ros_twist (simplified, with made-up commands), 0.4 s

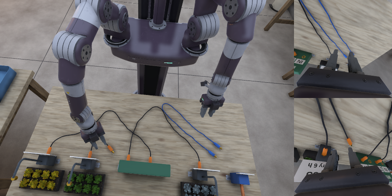R 522 -221 86, 36 23 -90, -57 82 -1, 34. L 324 302 158, 33 6 -94, -20 98 -1, 34. Base. Camera 646 -4 891, -45 -1 -89, -10 99 4

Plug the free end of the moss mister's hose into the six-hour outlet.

right_twist: {linear: {x: -0.022, y: 0.031, z: -0.027}, angular: {x: -0.06, y: 0.07, z: 0.47}}
right_gripper: {position: 0.034}
left_twist: {linear: {x: -0.001, y: 0.000, z: 0.000}, angular: {x: 0.00, y: 0.00, z: 0.00}}
left_gripper: {position: 0.034}
cmd_vel: {linear: {x: 0.000, y: 0.000}, angular: {z: 0.000}}
